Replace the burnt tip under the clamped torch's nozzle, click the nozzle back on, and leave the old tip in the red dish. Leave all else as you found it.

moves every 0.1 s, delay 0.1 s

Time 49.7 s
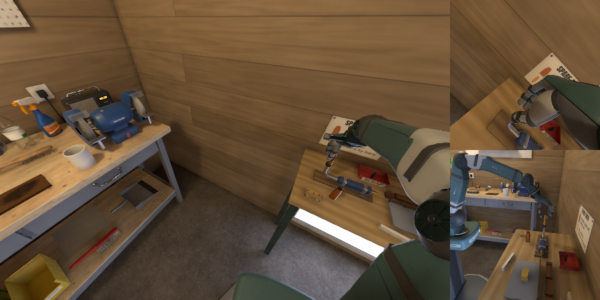C541 R611610367500600501544499590014t517533624i524561625m506564626e564538262

R518501486499505501500
R523501494499505501500m499489496
R522501501i499499500m500489496
R518502501500502500500i498495499m500496498
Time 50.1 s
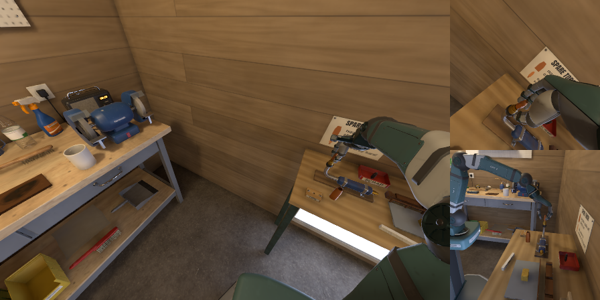C541 R617609364500600500548500588016t515532625i525565626m506562625e565538260

Ri499496499m500500501
R500499500i500499500m500502501
hold
R501500500
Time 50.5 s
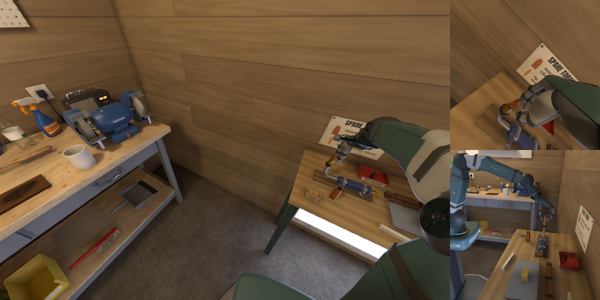C541 R619610365500600500550500587013t515532625i524561625m506560625e566539262

hold
R500500502
R500501509500499500500
R497502517500498500500
R490502518500496500500
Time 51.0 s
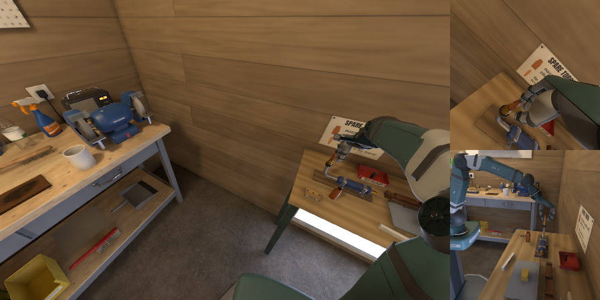C541 R619610366500600500549500587014t515532625i524561626m506561625e566539264

R483500512500496500500
R479500503500496500500
R479500495t511507499
R488500487t510509499
